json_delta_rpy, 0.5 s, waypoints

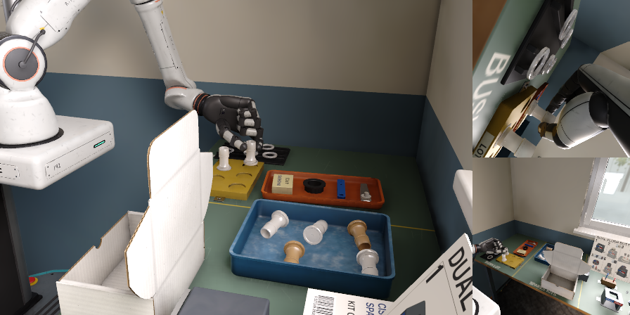R 535 267 73, 60 -78 -20, 77 63 -14, 8, tips 23 45 177, 22 85 178, 9 63 92, -14 60 82, -31 59 74. Base. Camera 866 -813 478, -30 88 -36, 95 33 0

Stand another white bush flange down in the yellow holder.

{"arm": {"position": {"x": -1.0, "y": 1.2, "z": -11.3}, "grip": 0.00, "thumb": {"thumb_x": 1.1, "thumb_y": 6.3, "thumb_z": -1.7}, "index": {"index_x": 0.6, "index_y": -5.9, "index_z": -1.5}, "middle": {"middle_x": -0.1, "middle_y": 0.3, "middle_z": 0.0}, "ring": {"ring_x": -0.3, "ring_y": 0.3, "ring_z": -0.8}, "little": {"little_x": 0.9, "little_y": 0.0, "little_z": -0.5}}, "base": {"forward": -0.9, "left": -0.4, "turn_left": 0.0}}
